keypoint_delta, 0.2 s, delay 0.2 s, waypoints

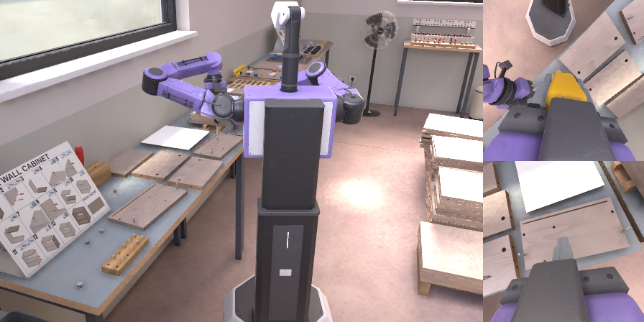R -66 757 1994, -60 73 32, 47 0 88, 0. L -103 602 1850, 8 96 -26, -95 0 -30, 46. Base. Camera 1663, 0 42 91, 100 -1 0

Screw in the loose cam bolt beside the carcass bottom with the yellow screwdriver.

R500498500503503500503503500 L501498500509500503491501498 B500500576
